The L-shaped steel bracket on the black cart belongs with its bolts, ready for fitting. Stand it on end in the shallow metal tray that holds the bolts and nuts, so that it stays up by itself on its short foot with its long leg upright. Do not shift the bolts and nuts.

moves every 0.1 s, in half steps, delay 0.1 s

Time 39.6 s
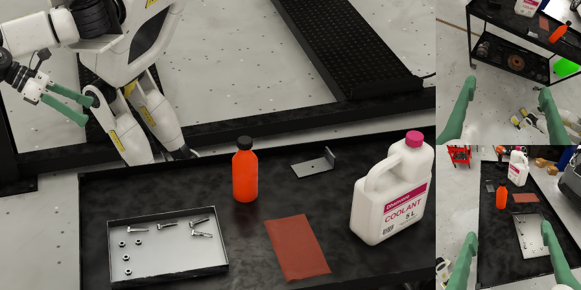C538 R406746600584554493508474404124e304737662 L577752804505567426406478474124e506705903

hold
R520502503
R551504508501498498500
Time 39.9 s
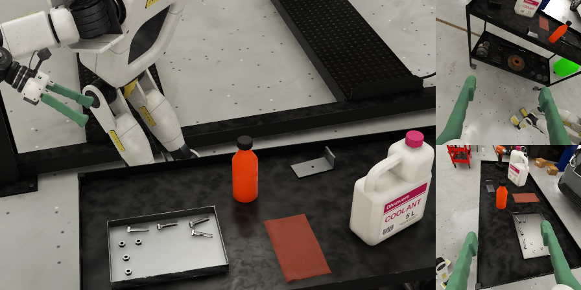C538 R406746600584554493508474404124e304737662 L577752804505567426406478474124e506705903

R582506514501494498500
R601506515503494500500e529506434
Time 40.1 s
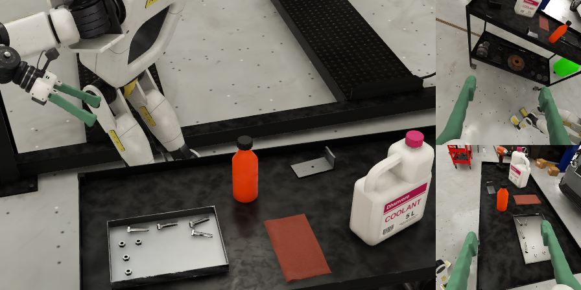C538 R413747601584554494509475404124e305738659 L576752804505567426406478474124e506705903

R611508515503494500500e534504423
R612510516501494498500e538496426
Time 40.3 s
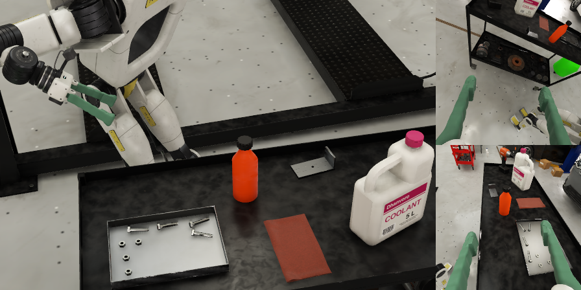C538 R422747602584554496511475404124e308738652 L577752804505567426406478474124e506705903

R612512516503494500500e543488422
R611512515504496498500e551480421 Le498498499
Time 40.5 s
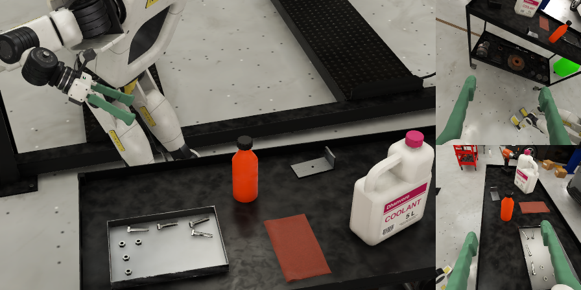C538 R437749604584554499514476404124e312737644 L577752804505567426406478474124e507705903

R610514517504496498500e557476420
R612512513503494500500e563466422 Le500492503
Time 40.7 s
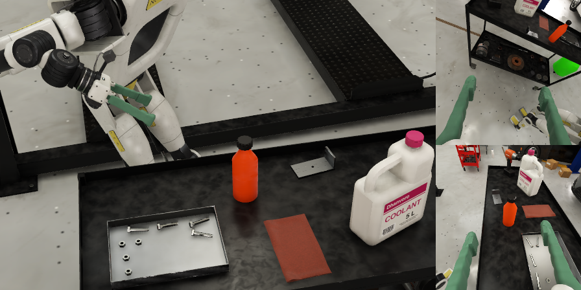C538 R449750606584554502516478404124e318736635 L577752804505566425406478474124e506706903

R609526514503494502500e572466424
R609530518505496504500e582476424
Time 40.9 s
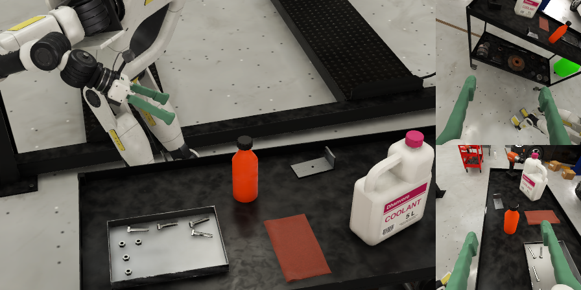C538 R461753607583555505519480404124e325731626 L576753804505567426406478474124e506703904

R610514517504496501500
R607526517505496504500
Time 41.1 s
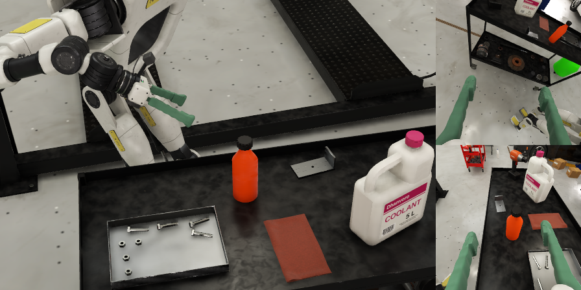C538 R470754609583555506520481404124e334728618 L577752804505567426406478474124e506705903

R607530517505496504500
R609532518505498504500
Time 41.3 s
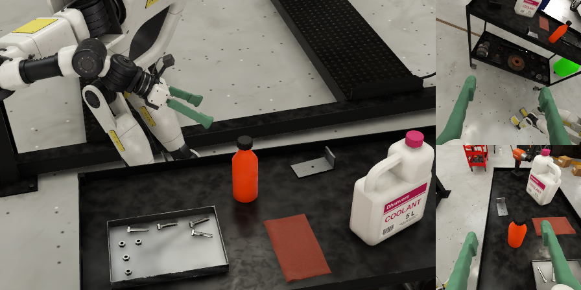C538 R484757611582557510523484404124e344725610 L576752804505567426406478474124e506705903

R607536520504498505500
R603538522504498505500
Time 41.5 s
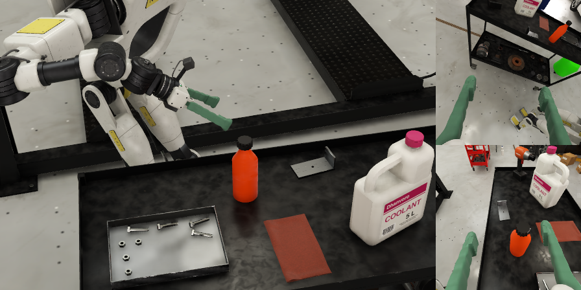C538 R496761613581558512524486404124e356722604 L577752804505567426406478474124e506705903

R602540523504498505500e615484469
R601544522504498508500
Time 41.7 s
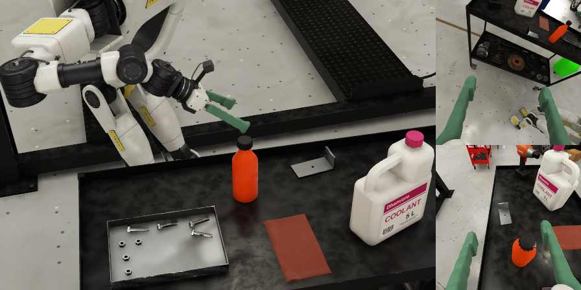C538 R507765616579560514526489404124e368721600 L577752804505567426406478474124e507705903

R601546522503498510500
R599552524503498510500
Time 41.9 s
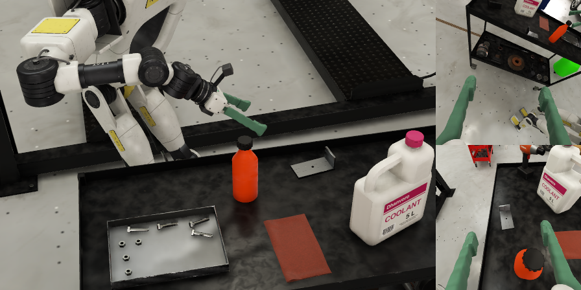C538 R518769618577562516527491404124e381719597 L577752804505567426406478474124e506705903

R598554523503498510500
R593560522503498510500
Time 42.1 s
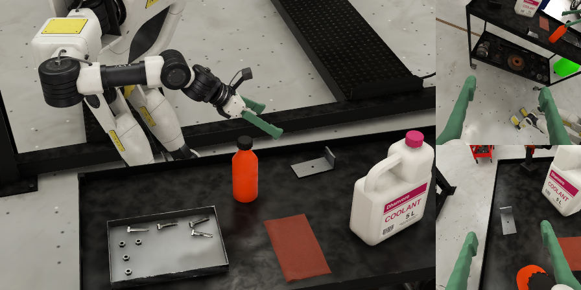C538 R529775621574565518529493404124e394719596 L577752804505567426406478474124e507705903

R588566523502500511500
R586572521502500514500e615508523
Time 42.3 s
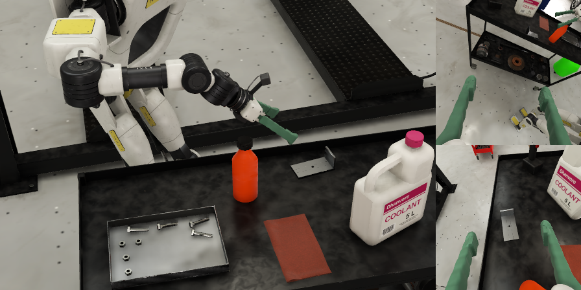C538 R539781624571567520530496405124e406720596 L577752804505567426406478474124e506705903

R579578518501500516500
R571584515498500516500
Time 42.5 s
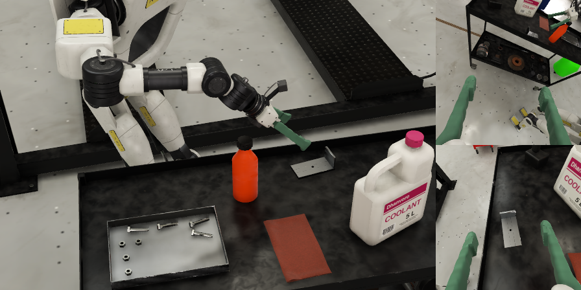C538 R548789626567571521531499405124e419721599 L577752804505567426406478474124e506705903

R553588509495500516500
R536580502495498514500
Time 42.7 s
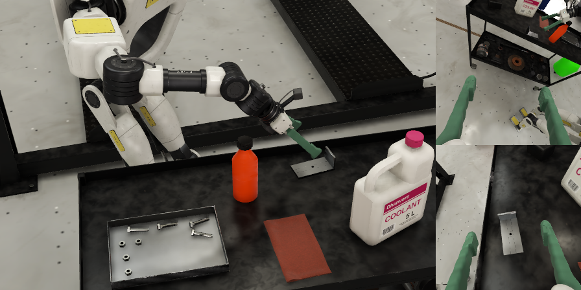C538 R555798628563575521531500405124e431723602 L577752804505567426406478474124e507705903

R520554497497498508500
R504526498
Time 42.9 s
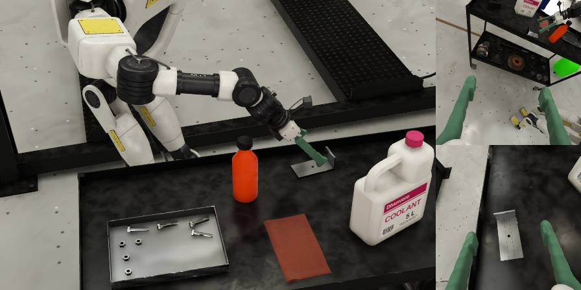C538 R558806628559578520532500405124e439726606 L577752804505567426406478474124e507705903

R500504497
hold
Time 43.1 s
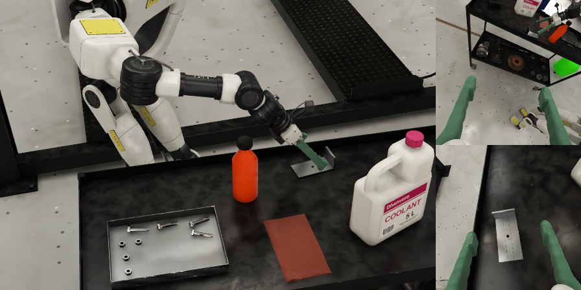C538 R559808628559579520532500405124e441727607 L577752804505567426406478474124e506705903

R500500500499502502460
R506512505499500502460
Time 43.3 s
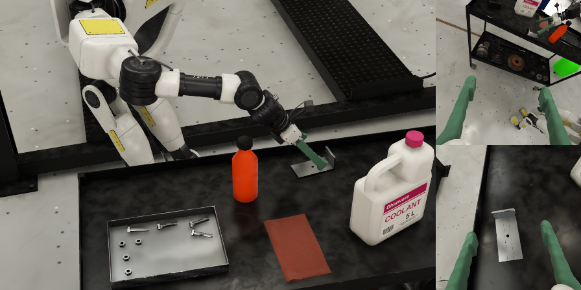C538 R559808628559579520532500405124e441727607 L576752804505567426406478474124e506705903

R512530511500500500460
R516546515500500500468
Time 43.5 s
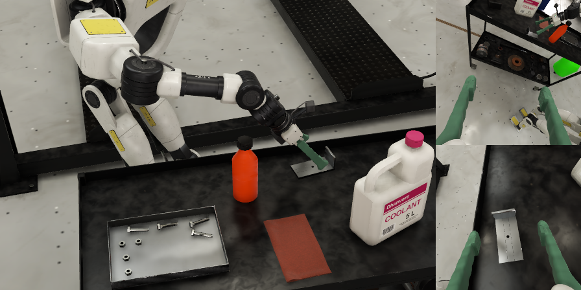C538 R559808628558579519532500405114e442727608 L577752804505567426406478474124e506705903

R521552515
R522546514
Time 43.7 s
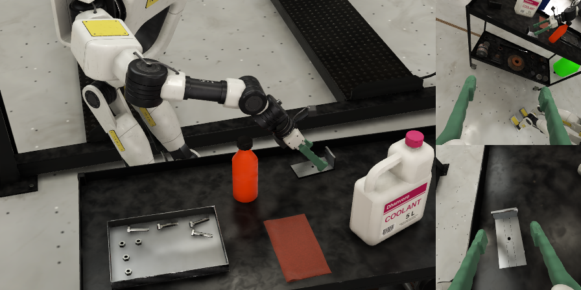C538 R562815630558579520532500405082e444730609 L577752804505567426406478474124e507705903

R516538509
R509526504
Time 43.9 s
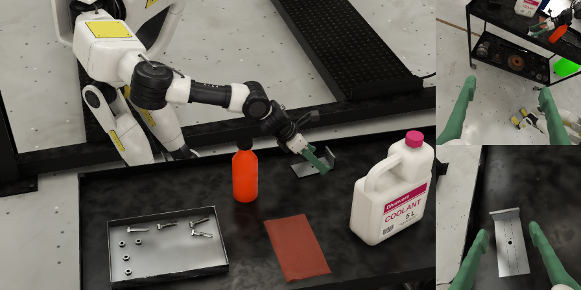C538 R563819631558579520532500405082e447733611 L577752804505567426406478474124e507705903

R502520501
R500510500
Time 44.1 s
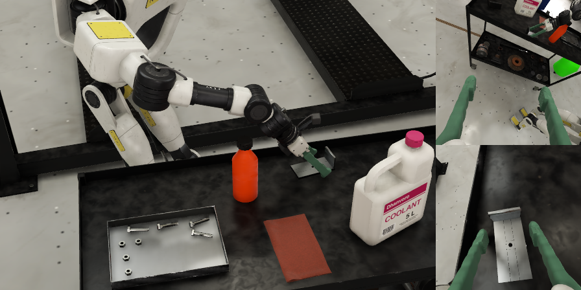C538 R564822632558579520532500405082e448735612 L577752804505567426406478474124e506705903

hold
hold
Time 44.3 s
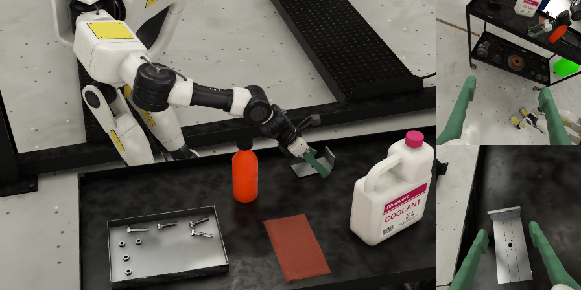C538 R564823632558579520532500405082e448736612 L576752804505567426406478474124e506705903

R500504500500500500460
R500504500500500500490
R500504500499500502490
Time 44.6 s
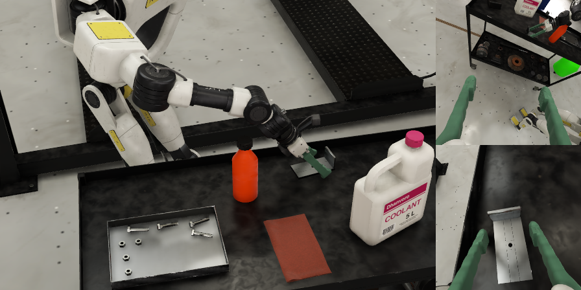C538 R564823632558579520532500405082e448736612 L577752804505567426406478474124e506705903

R500506500499500502460
R500506500500500500460
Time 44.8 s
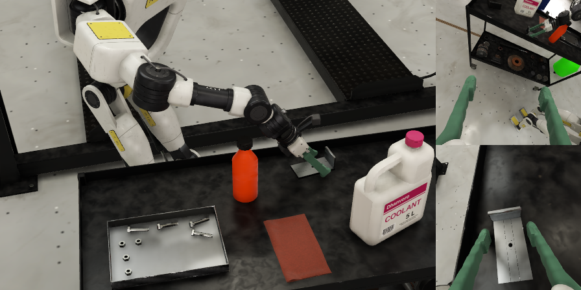C538 R564823632558579520532500405072e448736612 L576752804505567426406478474124e506705903

R501506498500500500460
R501506498500500500460
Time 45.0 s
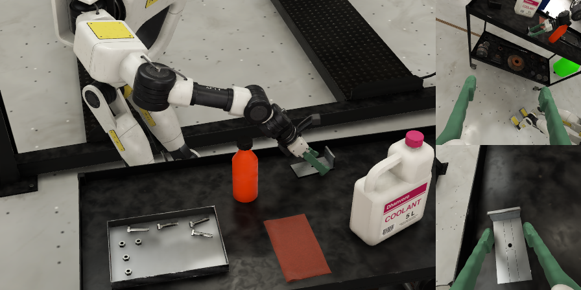C538 R564822632558579520532500405059e448736612 L576752804505567426406478474124e506705903

R501506498500500500490
R501502498500500500490
R501486498500500500490
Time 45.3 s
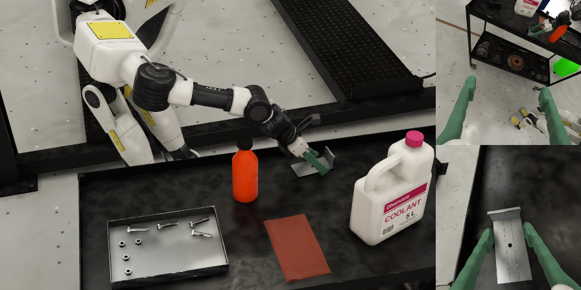C538 R564822632558579520532500405059e448736612 L576752804505567426406478474124e506705903

R501466498
R503448500
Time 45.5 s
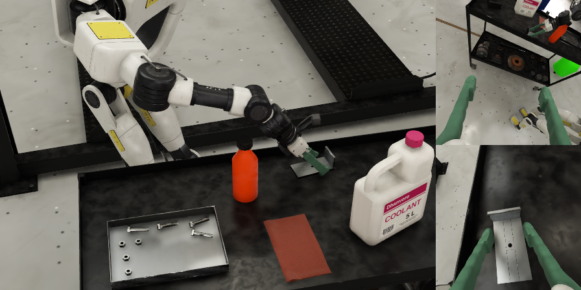C538 R564822632558579520532500405059e448736612 L577752804505567426406478474124e506705903

R499446502
R498464503
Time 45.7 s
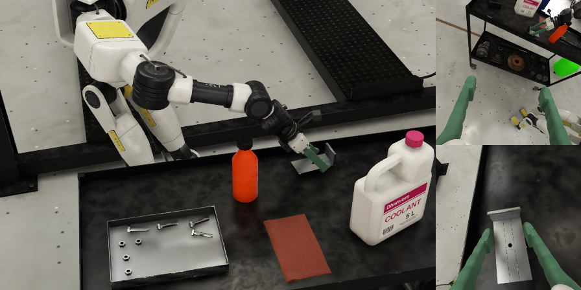C538 R565817632558579520532500405059e448733611 L577752804505567426406478474124e506705903

hold
hold
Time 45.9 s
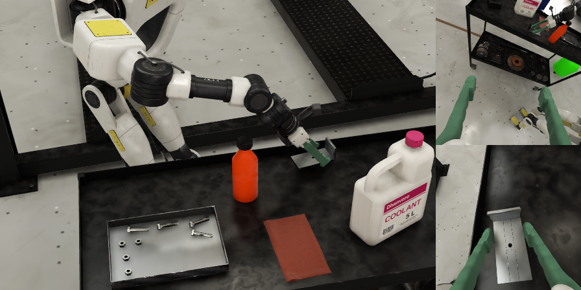C538 R564813632558579520532500405059e447731611 L577752804505567426406478474124e506705903

hold
R493486472494496505500
